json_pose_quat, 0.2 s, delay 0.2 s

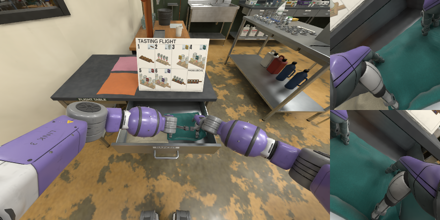R 513 -190 730, -1 0 -100, 100 -1 -1, 96, tips 15 -12 123, 21 104 125, 5 121 121, -13 106 121. L 515 -33 730, -2 0 -100, -100 0 2, 96, tips 15 11 123, 21 -107 124, 4 -118 122, -13 -104 122. Base. Head 0 50. Camera 155 0 1331, 64 0 -77, 0 -100 0
{"right": {"position": [0.513, -0.190, 0.730], "rotation": [0.005, -0.711, -0.703, 0.005], "gripper": 0.096, "thumb": [0.015, -0.012, 0.123], "index": [0.021, 0.104, 0.125], "middle": [0.005, 0.121, 0.121], "ring": [-0.013, 0.106, 0.121]}, "left": {"position": [0.515, -0.033, 0.730], "rotation": [0.009, 0.706, -0.708, -0.005], "gripper": 0.096, "thumb": [0.015, 0.011, 0.123], "index": [0.021, -0.107, 0.124], "middle": [0.004, -0.118, 0.122], "ring": [-0.013, -0.104, 0.122]}, "base": [0.000, 0.000, 0.000], "head": [-0.001, 0.871]}

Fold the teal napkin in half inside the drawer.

{"right": {"position": [0.509, -0.191, 0.729], "rotation": [0.006, -0.711, -0.703, 0.006], "thumb": [0.016, -0.012, 0.123], "index": [0.021, 0.107, 0.124], "middle": [0.004, 0.106, 0.126], "ring": [-0.013, 0.107, 0.121]}, "left": {"position": [0.511, -0.033, 0.730], "thumb": [0.015, 0.012, 0.123], "index": [0.021, -0.106, 0.124], "middle": [0.004, -0.104, 0.125], "ring": [-0.013, -0.107, 0.121]}}
